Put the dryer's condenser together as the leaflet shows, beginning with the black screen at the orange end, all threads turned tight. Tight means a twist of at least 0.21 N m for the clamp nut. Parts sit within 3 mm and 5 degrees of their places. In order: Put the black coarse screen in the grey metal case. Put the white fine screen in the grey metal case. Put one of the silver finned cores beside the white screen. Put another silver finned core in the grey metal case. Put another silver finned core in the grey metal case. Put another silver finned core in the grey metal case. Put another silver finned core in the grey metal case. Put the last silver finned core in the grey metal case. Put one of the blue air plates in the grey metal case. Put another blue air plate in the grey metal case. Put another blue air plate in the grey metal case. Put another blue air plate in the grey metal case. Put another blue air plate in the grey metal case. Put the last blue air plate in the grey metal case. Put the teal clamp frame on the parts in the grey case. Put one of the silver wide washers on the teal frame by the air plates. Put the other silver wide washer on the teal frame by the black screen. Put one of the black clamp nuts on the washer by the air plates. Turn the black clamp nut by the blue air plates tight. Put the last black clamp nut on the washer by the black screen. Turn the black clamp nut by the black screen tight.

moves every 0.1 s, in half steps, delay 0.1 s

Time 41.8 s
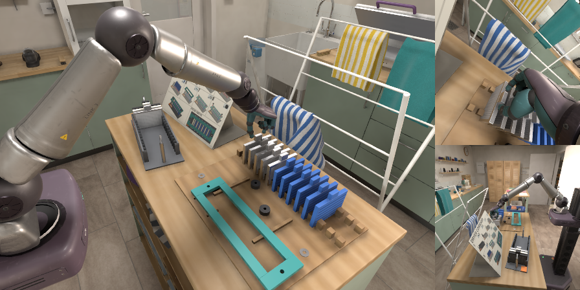C537 R534628443500600500584500554022t515521624i515573625m506543574r490540566l478539559e458531371

Rt500504500i500495500
Rt500504500i500495500
Rt500504500i499500500
Rt500501500i500498500
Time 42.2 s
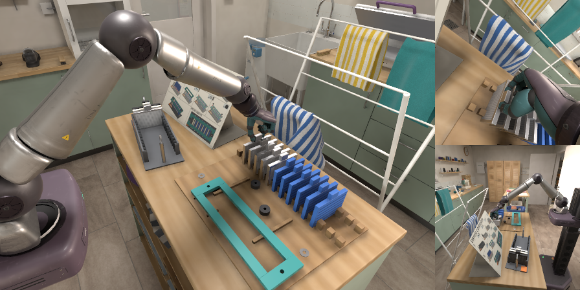C537 R534631443500600500584500554015t515525624i515568626m506543574r490540566l478539559e459532372

Rt500507499i501491498m500500498r500500499l501500499
Rt501513496i503484495m500500497r500500497l501500497
Rt501518495i503481494m500500497
R499484497m500500497r500500497l501501497
R499458497t501518495i502482495m500500497r500500497l501501497e499488481
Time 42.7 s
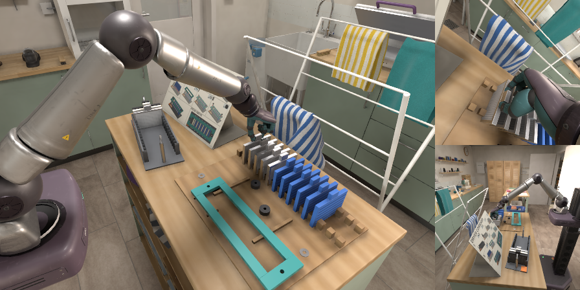C537 R534631443500600500584500554013t515526624i516566625m506543571r490540563l479539557e459532372

R499422497m500500497
R500388496m500500497r500500497l500500498
R492366498
R477358503i503482494m500500497r500501497l500500498
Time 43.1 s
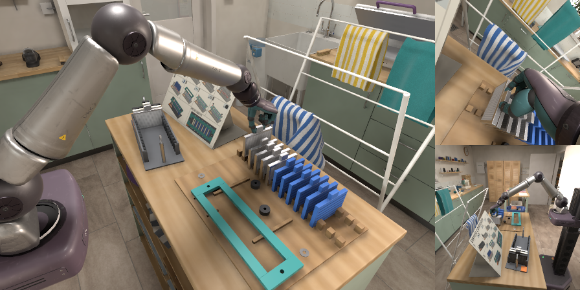C537 R534620443500600500584500554013t515526624i515565625m507543568r490540560l479540554e458529369

R449374513500502500500
R418400523500504500500m500500497r500501498l500501499
R389434534500506500500
R370464540499506502500
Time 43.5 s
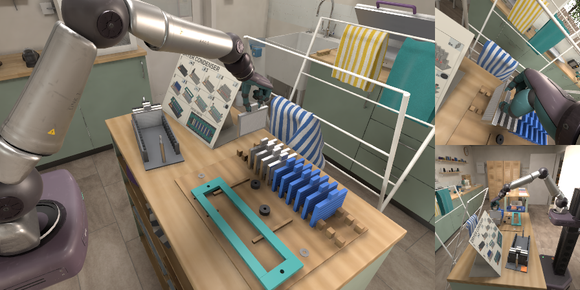C537 R526601445500600500585500553013t515526624i515565625m507543564r490541557l479540552e450521365

R363482540500506500500t502519495m500501499r500501499l500501499
R360492541500506500500
R359496543500506500500
R358496544500506500500
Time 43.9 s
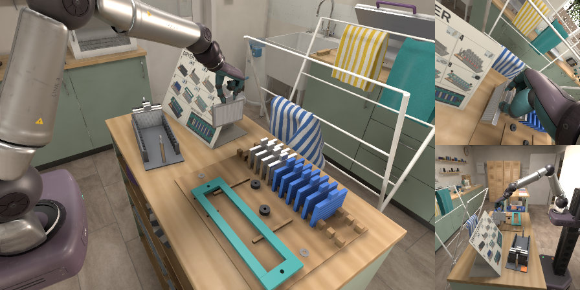C537 R505599452500600500587500550014t515526624i515565625m507544563r490542556l478541551e437514367

R359498547500506500500
R360498550500506500500
R361498553500506500500e448496524
R361496555500506500500
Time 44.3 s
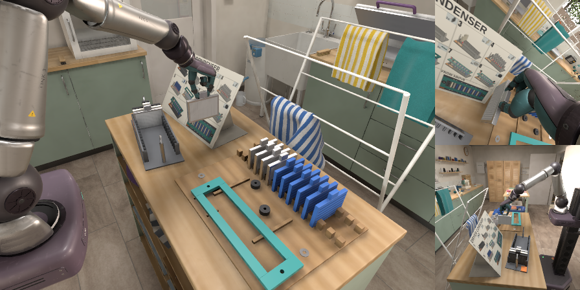C537 R483599460500600500588500547014t515526624i515565625m507544563r490542556l478541551e425511370

R362496558500506500500
R363498561500506500500
R365498562500506500500
R364498563499506502500
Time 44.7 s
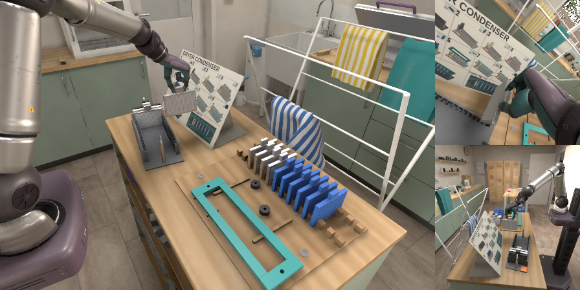C537 R462598470500600500590500544014t515526624i515565625m507544563r490542556l478541551e418512375

R366498563499506502500
R366498563500506500500
R374498558500506500500
R389498550500506500500
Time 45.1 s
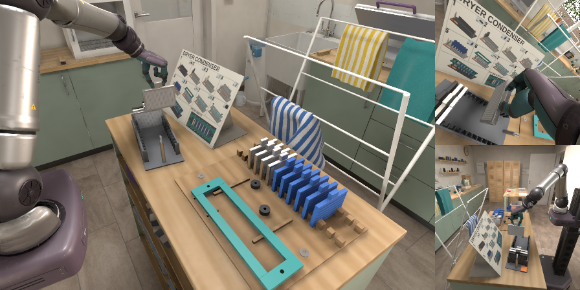C537 R441599480500600500591500541014t515526624i515565625m507544563r490542556l478541551e411515382

R418498536
R450498520
hold
hold
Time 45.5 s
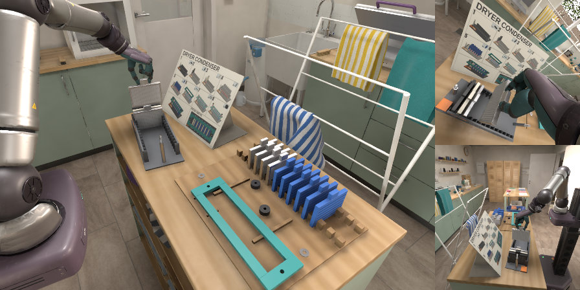C537 R429599486500600499592500539014t515526624i515565625m507544563r490542556l478541551e405519388

hold
hold
R501520498501500498500
R503546499
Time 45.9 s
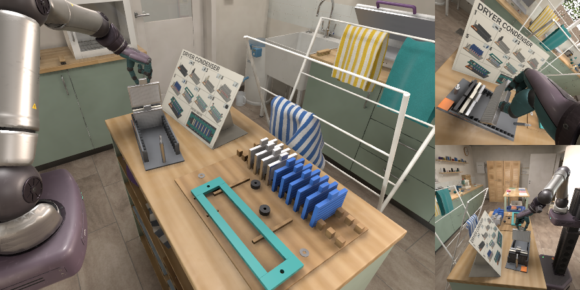C537 R428599486500600499592500539014t515526624i515565625m507544563r490542556l478541551e405519388

R503582499
R502604501
R501602498
R500586496501500498500
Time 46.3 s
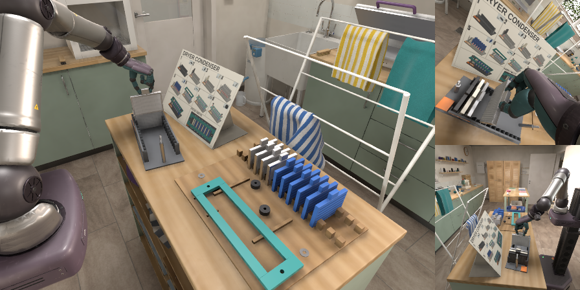C537 R428611487501600500592500539014t515526624i515565625m507544563r490542556l478541551e404522391

R500576496e499528530
R498578495
R499574497
R499566497
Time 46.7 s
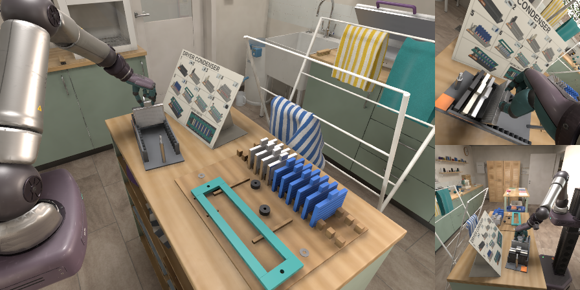C537 R429624487501600500592499539014t515526624i515565625m507544563r490542556l478541551e404527396

R499542497
hold
hold
hold
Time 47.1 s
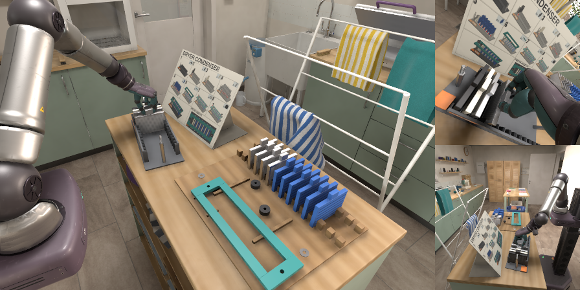C537 R429631487501600500592499539014t515526624i515565625m507544563r490542556l478541551e403530399

hold
R499498497500498500500t501510498i502491498
R499494497t500499500i500499500
R504472493t500498500i500502500
R511446488t500496500i500504500
R537426470t500491500i500511500m500499503r500499502l500499501
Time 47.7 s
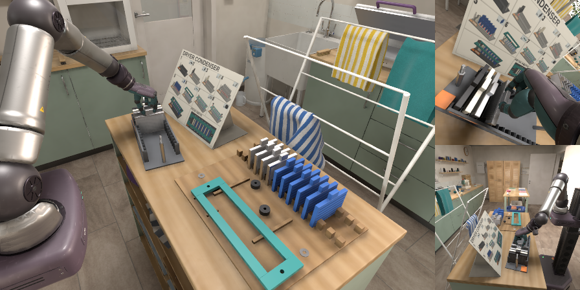C537 R429631487501600500592499540017t515524625i515567626m507544563r490542556l478541551e403530399

R566422452500498500500t500490500m500500506r500497503l501497503
R594442434500496500500t500495500m500500506r500499506l501498505
R612464423500494500500i500501500m500500506r500500504
R622484417t500501500m499500505r500499503l500500502
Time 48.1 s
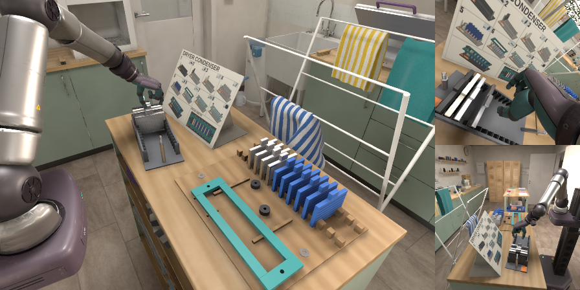C537 R437620481501600500591499540031t515515625i515577626m507544568r490540560l479539554e407522391

R626494415500494500500m499500504r500500502l500500502
R626496415r500500502
R626498415500494500500m500500501r500500502l500500502
R624498414500494500500r500500502l500500502
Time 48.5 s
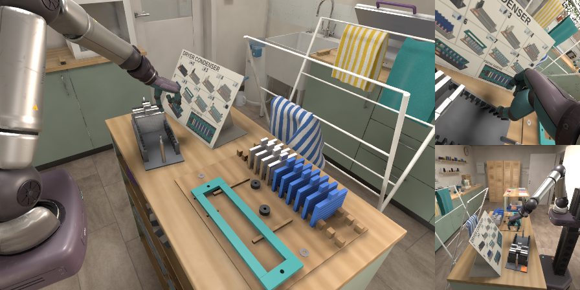C537 R457618469501600500590499543029t515516625i515577626m506544574r491540563l479539557e414516383

R627498413500494500500
R629498421502494501500
R634500428502494501500
R637502439500494500500r500500501
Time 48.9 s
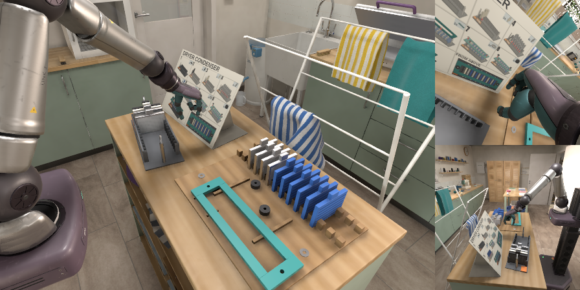C537 R476618456501600500589499546029t515516625i515577626m506544574r491540565l478539559e422513377

R642504447500494500500e590518470
R645504450500494500500
R645502453
R645502453500496500500
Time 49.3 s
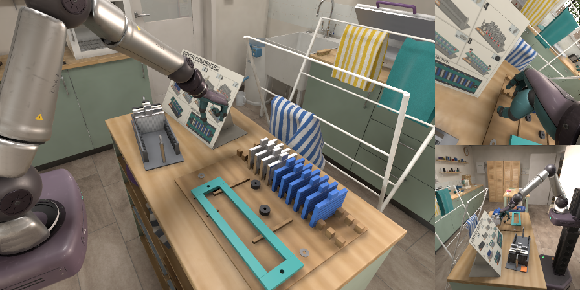C537 R498619448500600500587500549029t515516625i515577626m506544574r491540566l478539559e435516372

R645502455502494501500
R644506452502494501500
R641510453502494501500
R618524461
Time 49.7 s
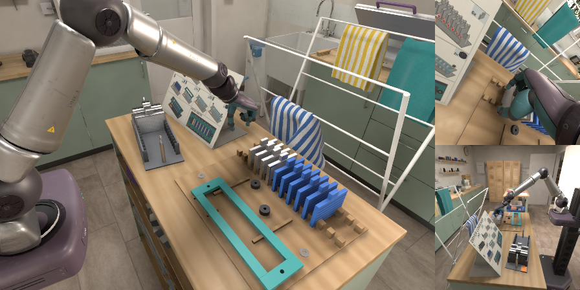C537 R521620441500600499586501552029t515516625i515577626m506544574r491540566l478539559e451522366

R588534469501496498500
R552532481
R525520489
hold
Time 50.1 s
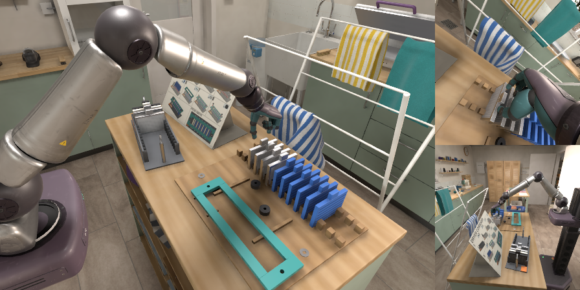C537 R537624436500600500584501554029t515516625i515577626m506544574r491540566l478539559e462530362

hold
hold
hold
hold
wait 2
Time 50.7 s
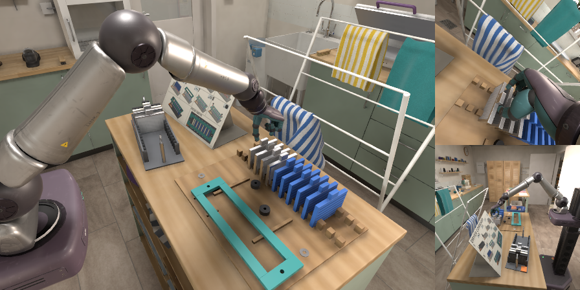C537 R538626436500600500584500554029t515516625i515577626m506544574r491540566l478539559e463530362

R497498498
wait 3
R499510497t500505500i500494500
R501522498
R500532496t500505500i500494500
R499534497t500505500i500493500
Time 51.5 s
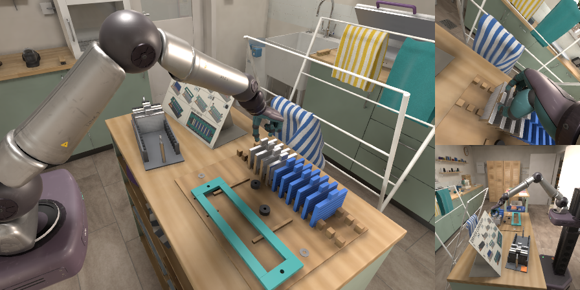C537 R538627436500600500584500554024t515519625i515573626m506544574r491540566l478539559e463531363

R499524497t500504500i500493500
Rt500504500i500493500
Rt500505500i500499500
Rt500504499i500494498
